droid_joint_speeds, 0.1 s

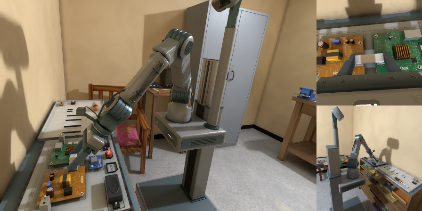R joints -55 42 -24 100 -50 12 -93, 626 320 52, 66 0 -75, 1 -100 0, 65. Torso joints 483. Base. Camera 574 871 417, -38 -88 -30, -93 37 9

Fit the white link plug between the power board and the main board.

[0.00, 0.00, 0.00, 0.00, 0.00, 0.00, 0.00, 0.30, 0.000, 0.000, 0.000, 0.00]
